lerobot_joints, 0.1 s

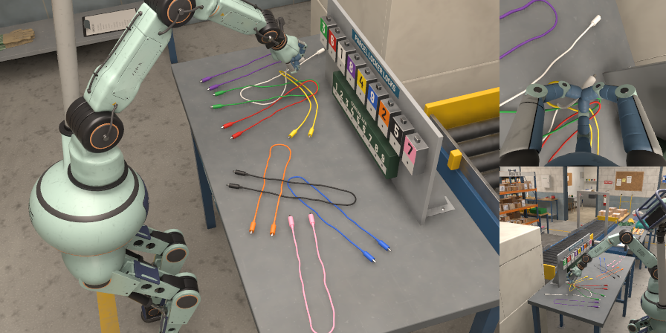R joints -19 29 91 23 16 47, 614 255 934, 49 33 -81, 64 -77 7, 1, tips 0 -10 133, 5 3 130, -8 6 133. Torso joints 218. Base. Camera 71 -1322 2088, 16 70 -70, 96 -28 -6
{"j1.pos": -18.9, "j2.pos": 29.4, "j3.pos": 90.9, "j4.pos": 22.6, "j5.pos": 16.4, "j6.pos": 46.8, "grip.pos": 0, "thumb_x.pos": 0.0, "thumb_y.pos": -9.6, "thumb_z.pos": 132.6, "index_x.pos": 4.8, "index_y.pos": 2.6, "index_z.pos": 129.7, "middle_x.pos": -7.6, "middle_y.pos": 6.4, "middle_z.pos": 133.1, "t1.pos": 217.7, "forward.pos": 0.0, "left.pos": 0.0, "turn_left.pos": 0.0}

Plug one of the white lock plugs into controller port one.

{"j1.pos": -13.5, "j2.pos": 25.2, "j3.pos": 98.1, "j4.pos": 48.1, "j5.pos": 17.1, "j6.pos": 22.8, "grip.pos": 0, "thumb_x.pos": 0.0, "thumb_y.pos": 1.9, "thumb_z.pos": 124.3, "index_x.pos": -7.1, "index_y.pos": -4.5, "index_z.pos": 119.7, "middle_x.pos": 7.4, "middle_y.pos": -4.8, "middle_z.pos": 119.0, "t1.pos": 217.7, "forward.pos": -0.1, "left.pos": 0.0, "turn_left.pos": 0.0}
